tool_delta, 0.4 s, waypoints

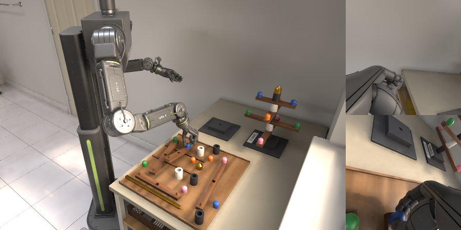R 72 698 957, -16 97 -16, 95 19 23, 14, tips 13 24 104, 20 50 105, 5 51 105, -8 36 48, -18 35 43. L 21 542 1415, 65 51 -57, -58 -15 -80, 81, tips 13 10 103, 18 -89 104, 3 -90 105, -11 -90 102, -24 -88 86. Base. Camera 742, 0 49 87, 100 1 0

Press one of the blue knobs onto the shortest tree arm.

R500499513500500500487t508547468i496473485m498476486r500501499l500500499 L500500500500500500500 B500500500
